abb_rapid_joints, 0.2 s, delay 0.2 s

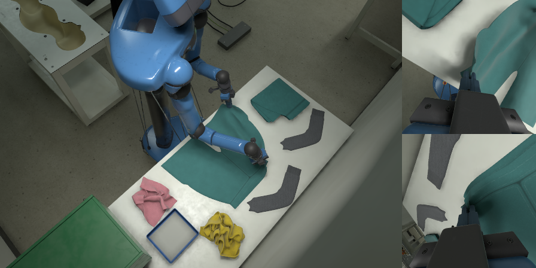R joints 16 10 99 14 -84 47, 579 -298 892, 46 13 -88, -76 -46 -46, 5. L joints -43 -11 134 -4 -102 35, 333 2 944, 31 -19 -93, -13 -98 15, 4. Torso joints 709. Base. Camera 292 -973 2513, -5 43 -90, 98 19 3
T_ROB_R: MoveAbsJ [15.6,10.1,98.6,14.4,-84.1,46.7], vmax, fine, tool0;
T_ROB_R: g_MoveTo 5.1;
T_ROB_L: MoveAbsJ [-43.1,-11.3,134.4,-4.4,-102.1,35.1], vmax, fine, tool0;
T_ROB_L: g_MoveTo 3.7;
Set_torso [708.7];
Set_base [0.0,0.0,0.0];

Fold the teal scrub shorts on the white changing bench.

T_ROB_R: MoveAbsJ [20.4,6.6,102.7,21.2,-80.8,38.0], vmax, fine, tool0;
T_ROB_R: g_MoveTo 3.0;
T_ROB_L: MoveAbsJ [-50.5,-11.5,138.6,-7.6,-101.7,36.0], vmax, fine, tool0;
T_ROB_L: g_MoveTo 3.3;
